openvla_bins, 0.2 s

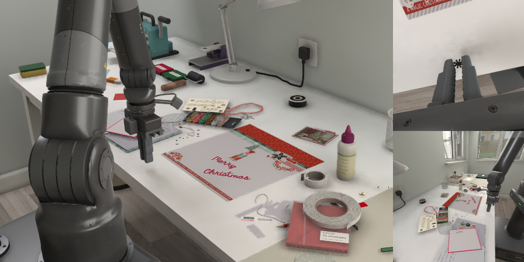R -127 63 1453, 6 90 42, 55 33 -77, 12. Camera 702, -5 -91 -42

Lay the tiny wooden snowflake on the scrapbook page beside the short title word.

147 121 128 128 128 128 22
